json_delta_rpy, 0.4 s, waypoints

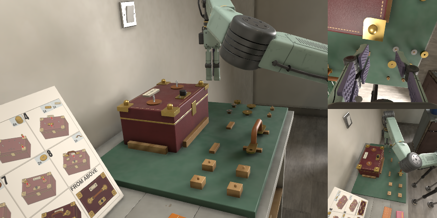R 682 -89 982, 1 0 -100, 19 -98 0, 47. Camera 333 851 1223, 48 -81 -34, -87 -48 -8

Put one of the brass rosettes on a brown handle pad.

{"arm": {"position": {"x": -95.9, "y": -57.9, "z": -105.0}, "rotation": {"roll": -0.2, "pitch": 0.6, "yaw": -0.1}}}
